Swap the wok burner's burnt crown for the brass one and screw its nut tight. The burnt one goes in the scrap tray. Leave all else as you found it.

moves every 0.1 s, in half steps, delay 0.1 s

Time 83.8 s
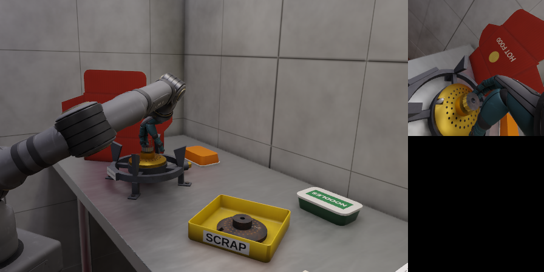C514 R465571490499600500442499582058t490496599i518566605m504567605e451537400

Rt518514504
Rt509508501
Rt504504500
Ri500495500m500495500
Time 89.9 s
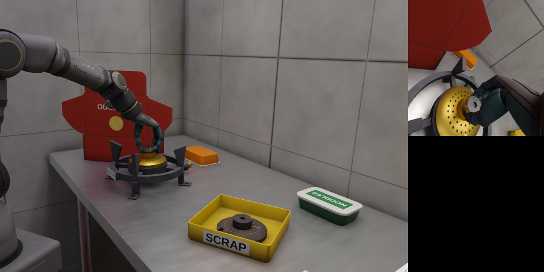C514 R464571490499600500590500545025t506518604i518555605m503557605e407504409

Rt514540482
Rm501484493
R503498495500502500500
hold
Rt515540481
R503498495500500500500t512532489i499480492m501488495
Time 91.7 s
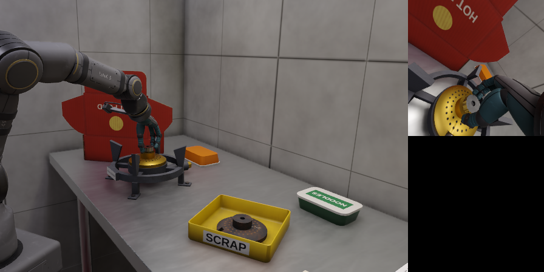C514 R464571490500600500544500590043t512512605i518567605m503566606e421508396

hold
R500500500
Rt500503500i500497500m500497500
R500500500500502500500t500505500i500495500m500494500
R502500501500504500500i500495500
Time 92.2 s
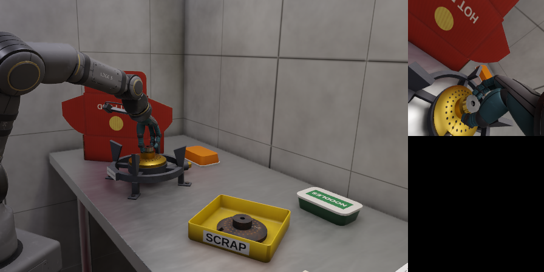C514 R464571490500600500543500590039t512513604i518565605m504565606e421509396

R502500501500510500500t500504500i500495500m500494500
R502500501500516500500t500499500i500495500m500494500
R502500501500528500500i500495500m500494500
R499500502500538500500i500495500m500494500
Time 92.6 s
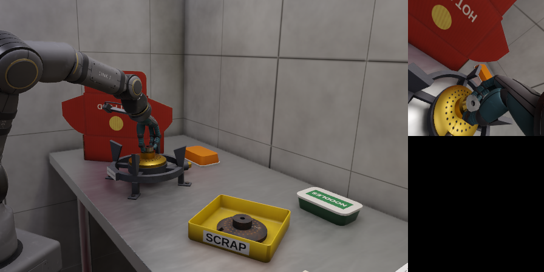C514 R464571490500600500548500588031t512515604i518559605m504558606e418507398

R499500502500546500500t502517497i499491498m500495498
R500500500500548500500t504533489i499482493m500491495
R500500500500536500500t506543480i499475488m500486492
R501498498500522500500t507541481m500485493
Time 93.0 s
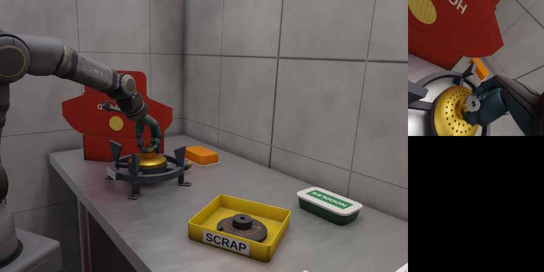C514 R464571490500600500567500574027t510517604i518556605m503557605e409504404

Rt509542480i499474488m501483493
R504498498i499474489
hold
hold
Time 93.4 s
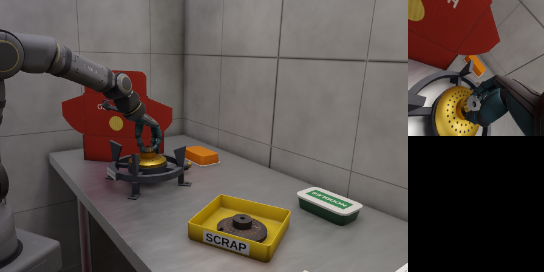C514 R464571490499600500571500570025t509518604i520556605m504557605e408504405

R502498501500514500500t509538483i496477490m500484494
R502498501500530500500t509532488i496481493m500487495
R502498501500542500500t509531489i495482493
R502498501500546500500t510533487i495481492
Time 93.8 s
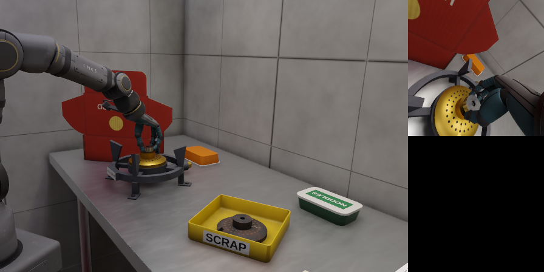C514 R464571490499600500577500564025t509518604i521555605m504556605e406503407

R503498499500536500500t512537485i497478491m500485494
Rt515540481i497476489m500483493
Rt516541479i495475488m500483492
Rt517542479
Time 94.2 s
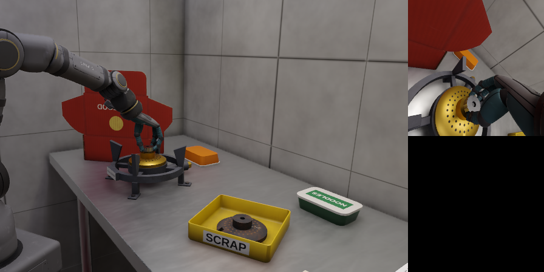C514 R464571490499600501587500550024t505519603i522554605m503556605e406503408

hold
hold
R502498497498484499500t519542479
R502498497498462499500
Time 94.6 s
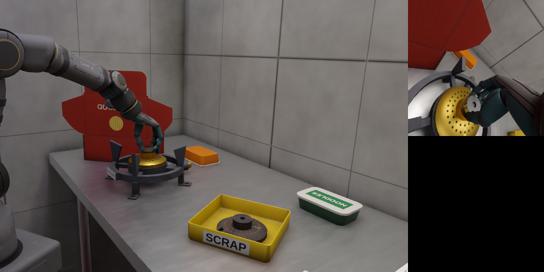C514 R464571490500600500586500551024t505519604i521554605m503556605e406503408

R502500497500436500500t520542478e518502473
R501500498500416500500
R501498498502402501500i496474487m502484493
R500498500503398499500
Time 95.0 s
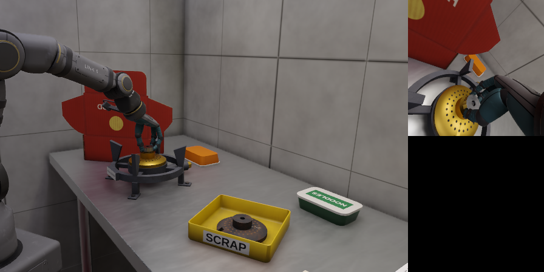C514 R464571490499600499561501579025t516518604i520557605m503554605e412505403

R499498502503406499500t509541479m501486494
R496498502503420499500t504540480
R493498503503446499500
Rt496539481m502490495
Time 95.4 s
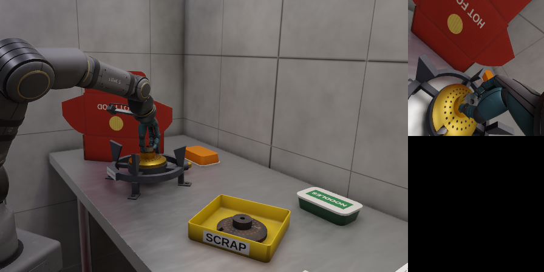C514 R465571489500600500519500598021t528521603i515558605m502550604e429513393

R493496503500486500500
Rt492538482
Rt490537482
hold
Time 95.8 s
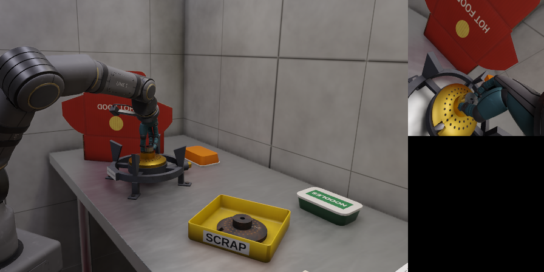C514 R465571489500600500516500599021t527521603i515558605m502552604e431515393

R492498502500502500500t489538482
R493498503500518500500t488538482
R493498503500538500500e454468515
R493498503500552500500t487538481m502489495
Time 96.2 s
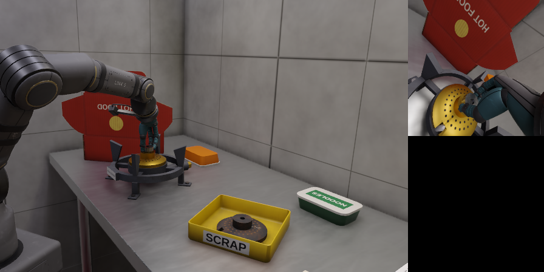C514 R465571489500600500523500597023t524520604i515558605m502553604e428513394

R495498504500560500500
R498498503500564500500t489540480m502487494
R498498503500564500500
R499500502500564500500
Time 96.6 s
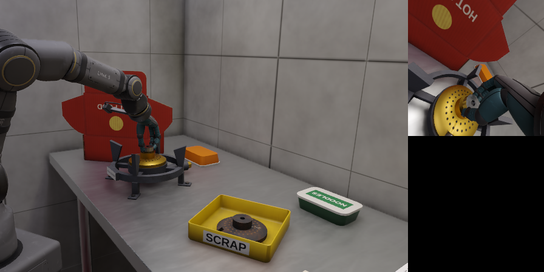C514 R464571490500600500557500582026t513518604i516557605m504556606e415506400

R502500501500564500500
R503498499500564500500t499540481i500473488m501483493
R503498499500562500500
R506498499500546500500
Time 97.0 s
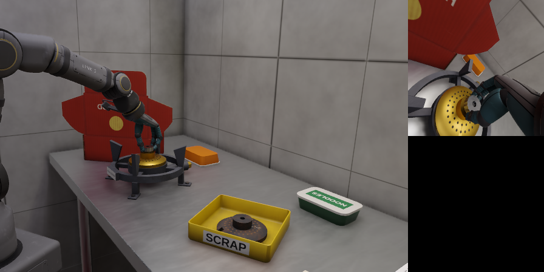C514 R464571490500600500581500559025t504519603i520555605m505557606e406503407

Rt507539482i497475489m500482492
hold
R505498496t512539482
hold
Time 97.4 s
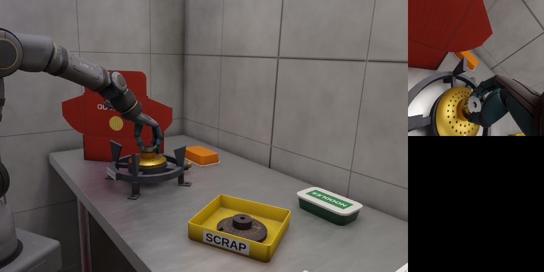C514 R464571490500600501585500552025t503519603i520554605m505557606e405503408

Rt513540482
Rt510531490i498481493m499486495
Rt503511498i499493498m499495498
Rt499500500i499501500m500501500
R502496497t499499500i499502500
Rt500499499i499502500m501502500
R502494497t500499499i499502500m501502500
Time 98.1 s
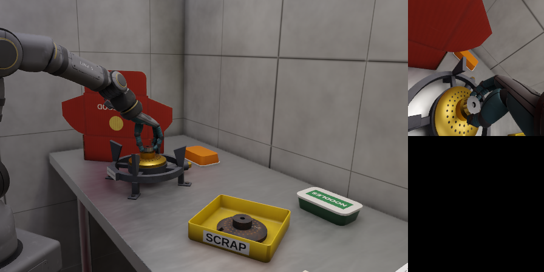C514 R464571490500600500585500552030t503516603i520558605m505559606e405503408

R500488500t501495500i499505500m500505500
R500470500t505492501i499512500m499510500
R498450499502502501500t507489501i499516500m498514499
R495430490508508505500t507490501m498512499
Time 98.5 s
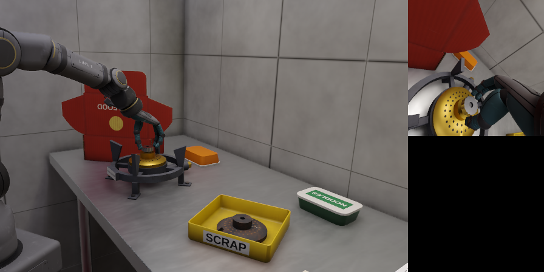C514 R464567490500600500586500552048t507509604i519569605m505569606e404503408

R490420479518516512500t505494501
R477424466528524516500
R467432455534528517500t502500500
R460440448538530515500i499500500
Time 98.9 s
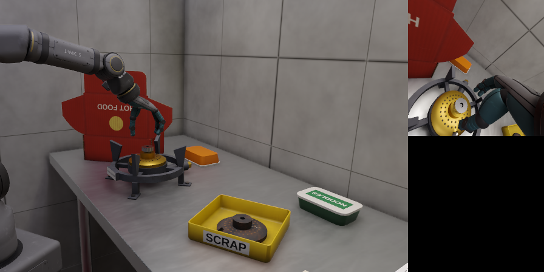C514 R461555485493599514591501541060t512503605i518575605m504576605e387502411

R457446445537528512500
R460454448531524511500
R465462455523518508500
R475476469
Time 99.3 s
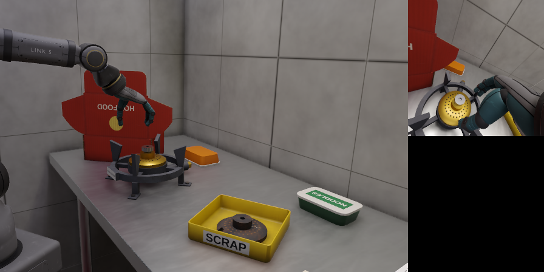C514 R455548478491595530595500530060t512503604i517575605m504576605e371505408

R487486484
hold
hold
hold
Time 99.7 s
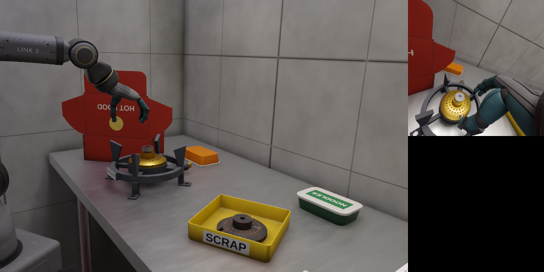C514 R453547476491594533596500528060t513503604i517575605m504576605e368507407

hold
hold
hold
hold
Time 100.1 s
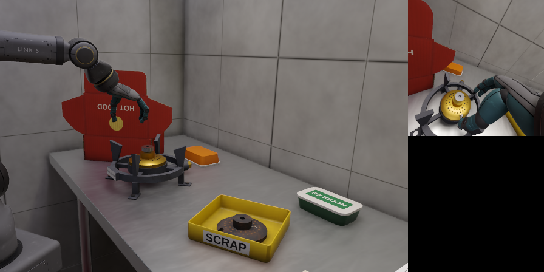C514 R453547476490594533596500528060t513503604i517575605m504576605e368507407

hold
hold
hold
hold
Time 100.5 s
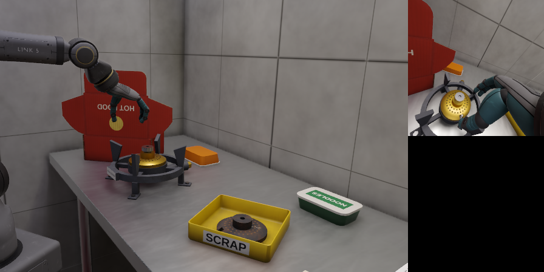C514 R453547476490594533596500528060t513503604i517575605m504576605e368507407

done
